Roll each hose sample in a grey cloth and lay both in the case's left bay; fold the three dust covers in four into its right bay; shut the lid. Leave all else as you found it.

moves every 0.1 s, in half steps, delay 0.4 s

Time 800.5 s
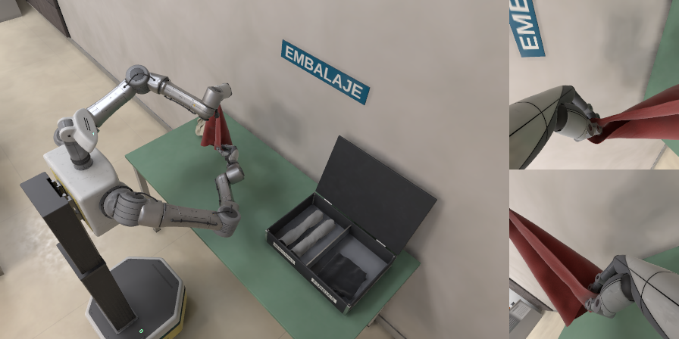C548 R464850601424520562563500577000t517539635i526554636m507557636r489558631e478822464 L462778618453558566419500442000t518453635i526443637m506447635r489448632e380742595

Rt504534486i494481492m499489495 Lt503471486
Rt504534485 Lt503471486
Rt504533486 Lt503471486
Rt504533485 Lt503471486
Rt504532486i494485493 Lt503471486
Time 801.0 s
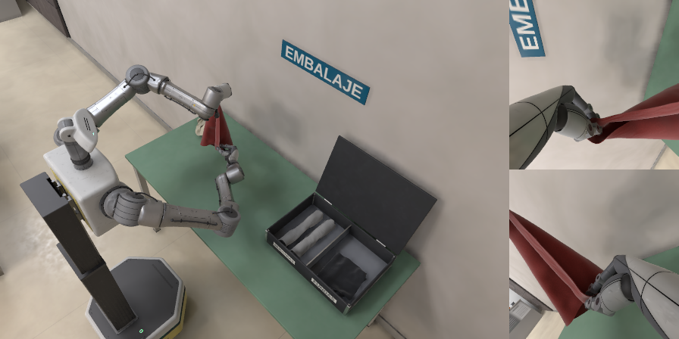C548 R464850601424520562563500577000t517540635i523556636m507555636r489552631e478822464 L462778619453558566419500442000t518453635i526443637m506447635r489448632e380742595

Rt504532486 Lt503471486
Rt504531486i494485493 Lt503471486
Rt504531486i496482492 Lt503471486
Rt504531486 Lt503471486
Rt504530486i495483492 Lt503471486
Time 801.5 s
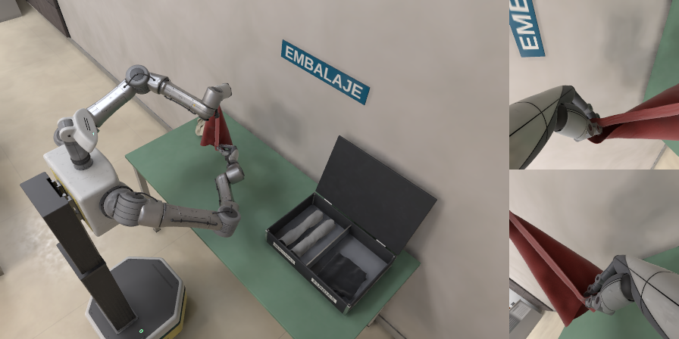C548 R464850601424520562563500577000t517542635i524553635m507554636r489551631e478822464 L462778618453558566418500442000t518453635i526443637m506447635r489448632e380742595

Rt504531486 Lt503471486
Rt504530486 Lt503471486
Rt504530486 Lt503471486
Rt504530486 Lt503471486
Rt504530486 Lt503471486
